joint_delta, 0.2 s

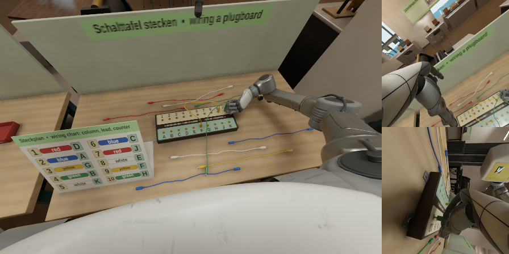R joints 38 53 -65 51 -34 85 -10, 583 -295 866, 38 74 -56, -87 49 6, 0, tips 18 38 121, 20 61 123, 7 49 68, -11 47 60. L joints 117 32 -69 85 -98 95 -102, 552 -106 1361, 0 0 -100, -100 0 0, 73, tips 9 10 133, 16 -112 134, 6 -47 80, -11 -44 71. Torso joints 816. Base. Head -10 59. Camera 122 -15 1498, 50 -9 -86, -18 -98 0

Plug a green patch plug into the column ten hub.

R500494498489500503495499t500520492i504481489m500500500r500500500 L500500500499500500499501t500500500i500500501m500499500r500500500 B500500500
